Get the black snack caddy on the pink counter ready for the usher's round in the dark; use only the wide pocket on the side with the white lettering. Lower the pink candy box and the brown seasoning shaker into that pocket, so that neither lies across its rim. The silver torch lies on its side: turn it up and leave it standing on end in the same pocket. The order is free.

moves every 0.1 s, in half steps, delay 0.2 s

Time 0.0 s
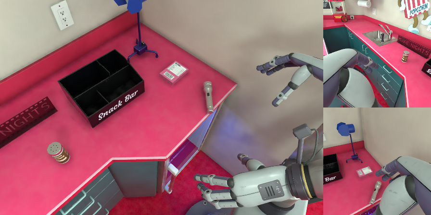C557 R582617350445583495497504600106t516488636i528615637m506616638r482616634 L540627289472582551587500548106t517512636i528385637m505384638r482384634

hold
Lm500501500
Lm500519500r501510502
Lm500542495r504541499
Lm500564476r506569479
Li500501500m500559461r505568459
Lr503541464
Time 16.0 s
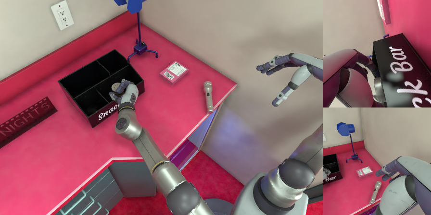C557 R582617350445583495497504600106t516488636i528615637m505616638r482616634 L459684397431531566435514425032t516486637i526412638m506464597r489470588

Rr500499500
Rr502483502
Rr505447493
Rr506427470
Rr505440461
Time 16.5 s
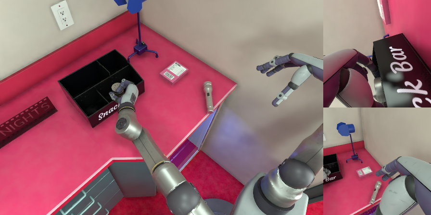C557 R582617350445583495497504600106t516488636i528615637m506616638r484594636 L459684397431531566435514425032t516486637i526412638m505463598r489469588

Rr502468463
hold
Rr500496491
R498500501r500498496
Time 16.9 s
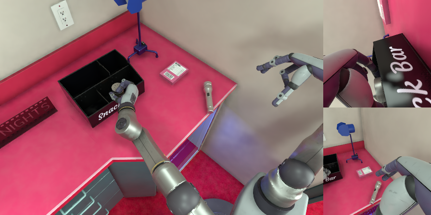C557 R582617350445583495497504600106t517488636i528615637m505616638r489532592 L459684397431531566435514425032t516486637i526412638m506463598r489469588

R491504510498498496500 L505496496
R481510523499494492500 L509492490
R464518545497490486500 L520480481
R451524565495486483500 L531472470
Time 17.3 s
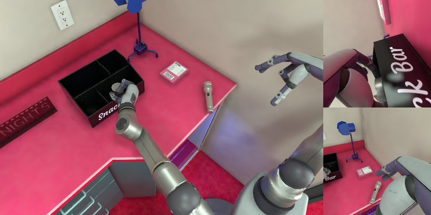C557 R580618352448585494495504600106t517488636i528615637m506616638r489530589 L459683396431530566435514425032t516486637i526412638m505463598r489469588

R444530579495484483500 L534464452496498500500
R444534585498484484500 L529466434488494498500
R444538592498482486500 L522466416484490498500
R445542594497482488500 L511472405480488498500
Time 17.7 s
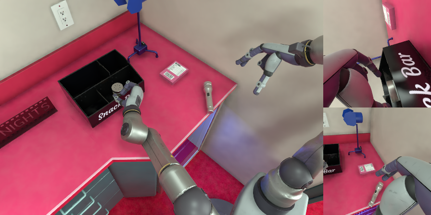C557 R570625367461591485484510598106t517488636i528615637m506616638r489530589 L466677386430532564437512424032t516486637i526412638m506463598r489469588

R446546591498482490500 L506476398477486496500
R448548590501482491500 L505478396475486497500
R452550589501482493500 L505480396478486498500
R452554589502482495500 L505484396478484498500
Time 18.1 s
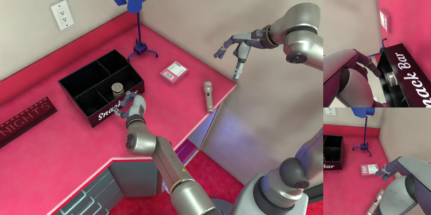C557 R559634387472593478471514595106t517488636i528615637m505616638r489530589 L467671364425542551444501417032t516486637i526412638m505463598r489469588

R456558589501482497500 L509484399480484498500
R460558588501482497500 L508488408482486499500
R462560587504482498500 L506492431487490499500
R461564585504482500500 L503496455491492499500
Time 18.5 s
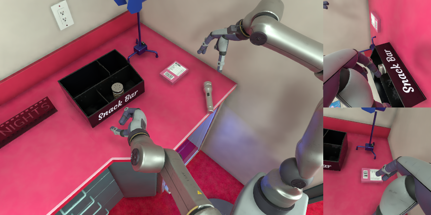C557 R550646406479594474458515590106t517488636i528615637m505616638r489530589 L468668342420548537453489412032t516486637i526412638m506463598r489469588

R465566583504482500500 L502500478494496500500
R466568581505482502500
R468572580506482504500
R469572577506482504500 L501500502
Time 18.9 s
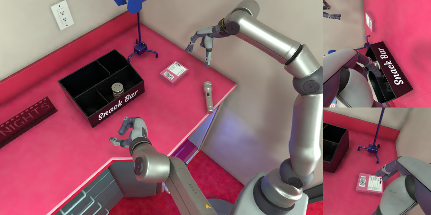C557 R542660424482595474446513583106t517488636i528615637m505616638r489530589 L468668335419550532455485412032t516486637i526412638m505463598r489469588

R472574574506484504500
R474578573507484506500
R478574567507484508500
R480572562509484507500
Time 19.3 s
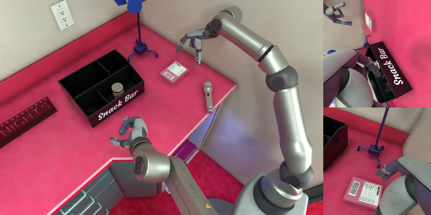C557 R536676440483596476435507575106t517488636i528615637m505616638r489530589 L469667335419550532456485412032t516486637i526412638m505463598r489469588

R487556547509488505500
R491536530506492504500
R495516515
R500506504501500502500
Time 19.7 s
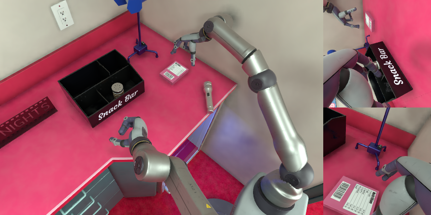C557 R533688451482596480427501569106t517488636i528615637m505616638r489530589 L469667335419550532456485412032t516486637i526412638m505463598r489469588

hold
hold
R498510501
R497522503
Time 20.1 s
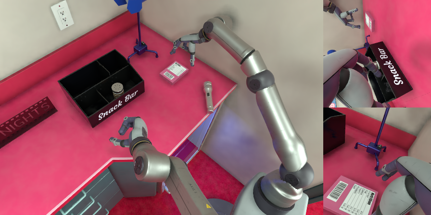C557 R533689451481596480427500569106t517488636i528615637m505616638r489530589 L469668335419550532456485412032t516486637i526412638m505463598r489469588

R496538502500498500500
R496548500
R495550498
R496544495
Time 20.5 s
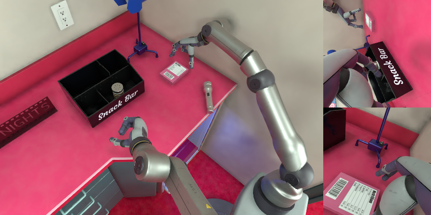C557 R532696452481596480427500568106t517488636i528615637m506616638r489530589 L469668335419550532456485412032t516486637i526412638m506463598r489469588

R496534495
R496526495
R498518496
R499510498
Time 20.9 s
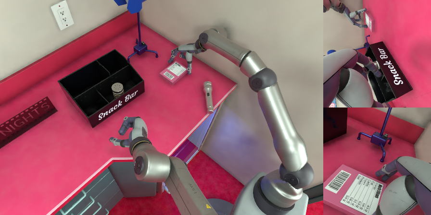C557 R531704451481596480427500568106t517488636i528615637m506616638r489530589 L469668335419550532456485412032t516486637i526412638m506463598r489469588

hold
L500500500
R500504500
hold
Rt500503501i500498501m500497500
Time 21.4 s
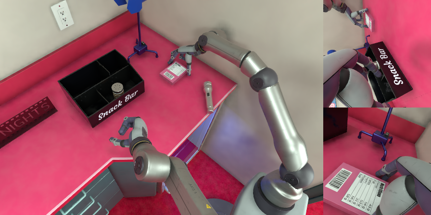C557 R531705451481596480427499568106t517488636i528615637m506615638r489530589 L469667335419550532456485412032t516486637i526412638m506463598r489469588

Rt500508501i499492501m500491500
Rt500511501i499489500m500488500
Rt500512500i499489499m500487500
Rt500511500i499490500m500487501
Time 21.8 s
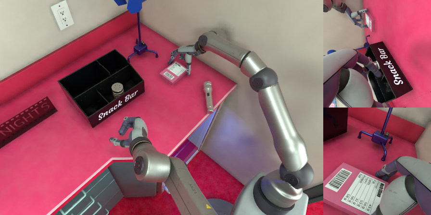C557 R531705451481596481427499568101t517493637i528609639m506612637r489530589 L469667335419550532456485412032t516486637i526412638m505463598r489469588

Rt500498500i500499500m500487500
Rt501514501i499491501m500494500r500500497
Rt501533499i499484501m500488499r500498495
Rt502548495i498478500m500482498r500498495
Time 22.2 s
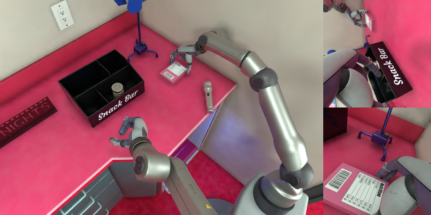C557 R531705451481596481427499568087t517498637i527601638m505601638r489530588 L469667335419550532456485412032t516486637i526412638m506463598r489469588

Rm500481498r500499495
Rt503545493i498475499m500478497r500499495
Ri498475499r500499495
Ri498475499r500499495
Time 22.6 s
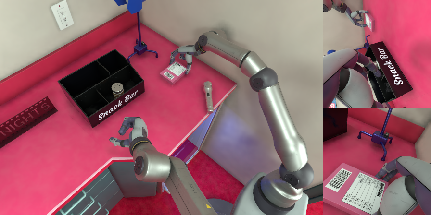C557 R531705451481596481427499568082t516503637i527601638m505602637r489529582 L469667335419550532456485412032t516486637i526412638m505463598r489469588

Rt503544494i498475499r500499495
R501500497r500499495
R501492497r500500495
R502476495
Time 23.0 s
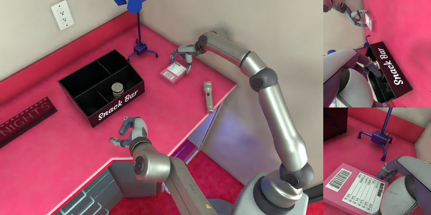C557 R531705451481596481427499568082t516503637i527601638m506602637r489527575 L469667335419550532456485412032t516486637i526412638m505463598r489469588

R501460493500498500500
R495450489505494502500
R484448487512488504500
R474452485517482506500
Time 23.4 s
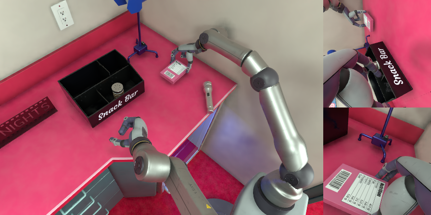C557 R531699449481596481426499567082t516503637i527601638m505602637r489528572 L469667335419550532456485412032t516486637i526412638m505463598r489469588

R465460484523480508500
R460458482525478509500
R459458480525476509500
R462458481527476508500
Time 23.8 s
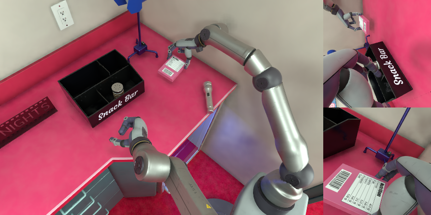C557 R525689447479597493418486556082t516503637i527601638m505602637r489528572 L469667335419550532456485412032t516486637i526412638m506463598r489469588

R463454478527478508500
R461452477527478508500
R461452477526478507500
R460452475528478506500
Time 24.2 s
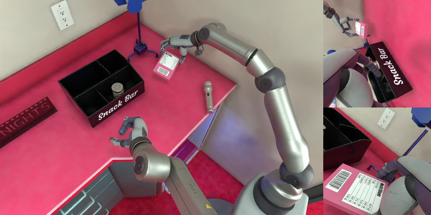C557 R516680443473596509411472536082t516503637i527601638m505602637r489528572 L469667335419550532456485412032t516486637i526412638m505463598r489469588

R459452473529480508500
R458454472529480508500t504544494r500500499
R457454470529480508500
R455458469530480505500
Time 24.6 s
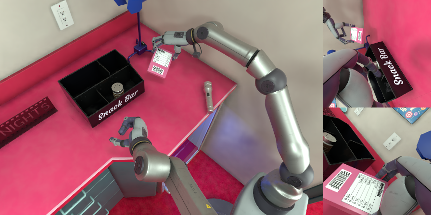C557 R506668437466590527408462512082t516503637i527601638m506602637r489528571 L469667335419550532456485412032t516486637i526412638m506463598r489469588

R454460467530480505500
R454466467530480505500
R456466466530482505500
R453468465530482505500
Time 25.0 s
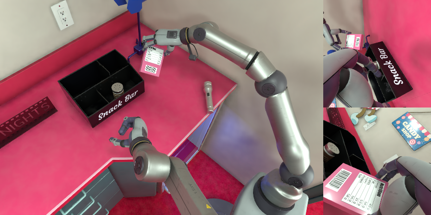C557 R497660432459582539409459492082t517503637i527601638m505601638r489528571 L469667335419550532456485412032t516486637i526412638m505463598r489469588

R455472464532482504500
R455476464532484504500
R455478464532484504500
R453482465532484504500
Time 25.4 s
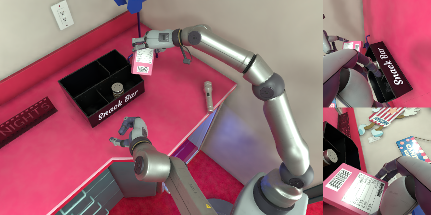C557 R485652424450568553413462468082t517503637i527601638m506601638r489528571 L469667335419550532456485412032t516486637i526412638m506463598r489469588

R453486465533484506500
R451490464535484505500
R452496468534488504500
R450504466534488504500
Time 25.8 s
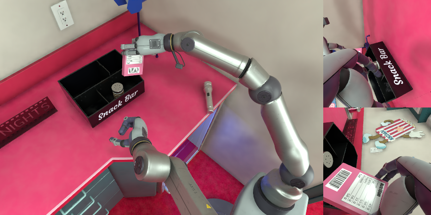C557 R476648418442554561419469451082t517503637i527601638m505601638r489528571 L469667335419550532456485412032t516486637i526412638m506463598r489469588

R450510466536488503500
R450514466535490501500
R450518466533490502500
R456520472529492501500
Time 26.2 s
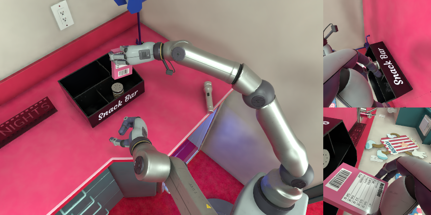C557 R464649411436536568424482438082t518503637i527601638m506601638r489528571 L469667335419550532456485412032t516486637i526412638m506463598r489469588

R467516477524494501500
R478512483515496500500
R488508492509498501500
R494502496t501545493m500479497
